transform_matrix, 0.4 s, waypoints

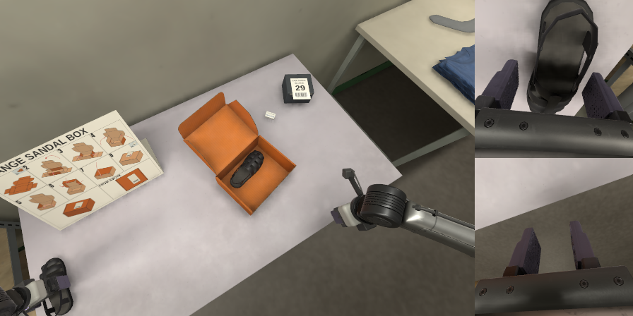R 279 -318 179, 0 0 -100, 34 -94 0, 40. L 51 600 42, 0 0 -100, -58 82 0, 83. Base. Head 0 69. Camera 216 0 802, 36 0 -93, 0 -100 0
right matrix: 0.942 0.337 0.000 0.279 0.337 -0.942 0.004 -0.318 0.001 -0.003 -1.000 0.179; gripper: 0.040
left matrix: -0.817 -0.577 -0.004 0.051 -0.577 0.817 0.000 0.600 0.004 0.002 -1.000 0.042; gripper: 0.083
base: 0.000 0.000 0.000
head: 0.000 1.200

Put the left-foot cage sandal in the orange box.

right matrix: 0.942 0.337 0.000 0.279 0.337 -0.942 0.004 -0.318 0.001 -0.004 -1.000 0.179
left matrix: -0.816 -0.578 -0.005 0.050 -0.578 0.816 0.000 0.600 0.004 0.003 -1.000 0.042; gripper: 0.038
head: -0.002 1.199
